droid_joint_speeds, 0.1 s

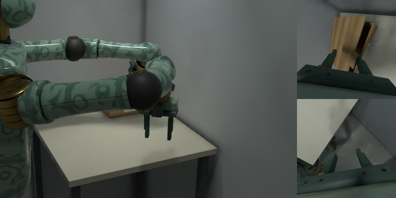R joints 120 41 -107 102 -109 97 -23, 522 -197 142, 1 0 -100, 79 -62 0, 59. L joints 100 15 -89 46 108 -141 82, 667 301 139, -2 64 -77, 1 -77 -64, 60. Torso joints 226. Base. Camera -72 -1270 723, 43 83 -35, 89 -45 3

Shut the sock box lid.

[0.00, 0.00, 0.00, 0.00, 0.00, 0.00, 0.00, 0.46, -0.14, -0.06, -0.01, -0.05, -0.17, 0.18, -0.05, 0.45, 0.000, 0.000, 0.000, 0.00]
